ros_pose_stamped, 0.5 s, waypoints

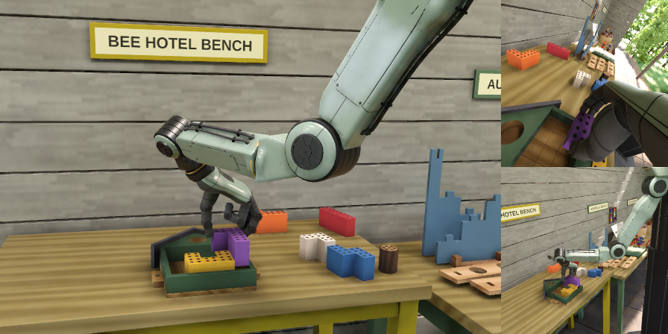R 456 -384 112, 7 -17 -98, -94 -35 0, 61, tips 20 16 149, 31 95 150, 8 96 150, -13 51 68. Base. Camera 283 715 460, 11 -98 -18, -99 -11 2
pose: {position: {x: 0.4561, y: -0.3839, z: 0.1121}, orientation: {x: 0.819, y: -0.567, z: 0.077, w: 0.052}}
gripper: {position: 0.0606}
thumb: {thumb_x: 0.0200, thumb_y: 0.0159, thumb_z: 0.1488}
index: {index_x: 0.0311, index_y: 0.0954, index_z: 0.1498}
middle: {middle_x: 0.0084, middle_y: 0.0957, middle_z: 0.1499}
ring: {ring_x: -0.0135, ring_y: 0.0513, ring_z: 0.0677}
base: {forward: 0.0000, left: 0.0000, turn_left: 0.000}

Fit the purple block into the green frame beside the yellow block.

pose: {position: {x: 0.4543, y: -0.3824, z: 0.0780}, orientation: {x: 0.819, y: -0.566, z: 0.077, w: 0.051}}
gripper: {position: 0.0460}
thumb: {thumb_x: 0.0217, thumb_y: 0.0428, thumb_z: 0.1443}
index: {index_x: 0.0299, index_y: 0.0814, index_z: 0.1482}
middle: {middle_x: 0.0076, middle_y: 0.0817, middle_z: 0.1469}
ring: {ring_x: -0.0134, ring_y: 0.0505, ring_z: 0.0682}
